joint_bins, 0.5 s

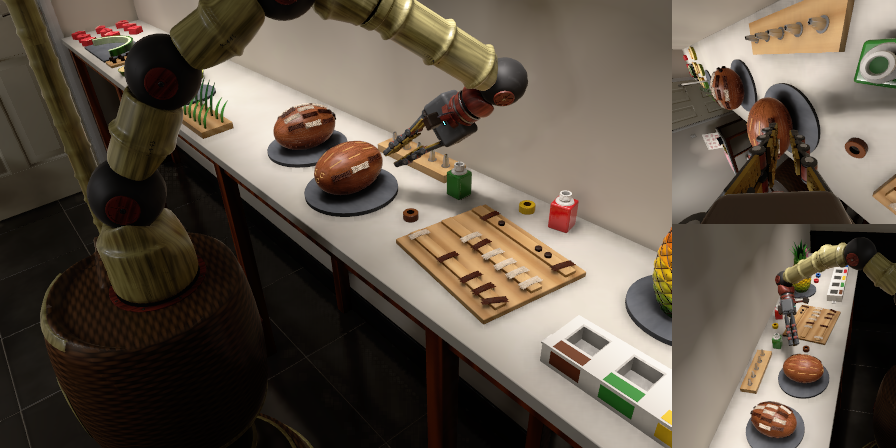R joints 15 30 21 75 32 93 -43, 574 6 962, -40 65 -65, 13 -66 -74, 18. Torso joints 129. Base. Camera 48 -921 1510, 30 77 -55, 90 -43 -11

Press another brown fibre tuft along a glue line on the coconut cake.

133 115 125 126 92 86 152 43 128 128 128 128
